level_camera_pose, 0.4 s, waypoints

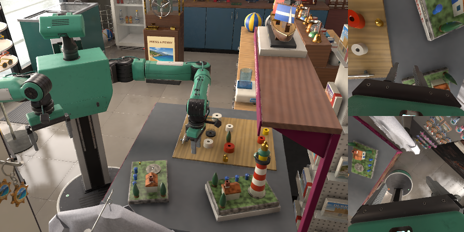R -439 612 830, 1 100 0, -82 1 -58, 110. L 81 816 1030, 0 100 -1, -43 -1 -90, 41. Base. Camera 954, -1 53 85, 100 2 0
R390653458501600500418501442110 L520704508500600499457499410041 B500500500

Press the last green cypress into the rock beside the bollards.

L544704535500600500435500424041
